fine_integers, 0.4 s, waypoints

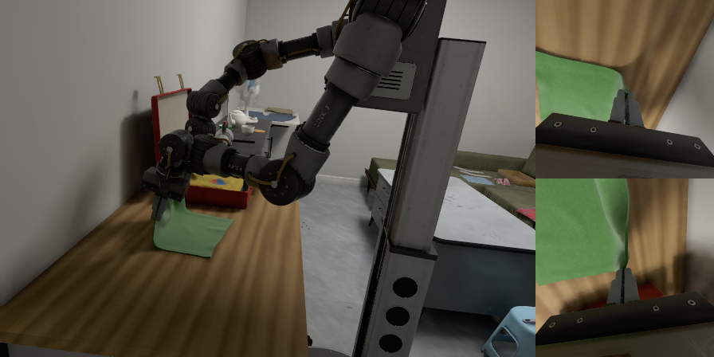R 583 -73 96, 25 4 -97, 96 11 25, 2. L 558 145 95, 25 0 -97, 96 10 25, 4. Base. Camera 135 973 520, 15 -94 -31, -98 -19 10
58289,-7298,9620,19735,22127,2922,240,55822,14547,9517,19745,21789,2509,386,0,0,0

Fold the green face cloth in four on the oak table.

60404,-7120,7366,19927,22190,2457,0,57951,14810,7417,19883,22054,2273,303,-1,0,5
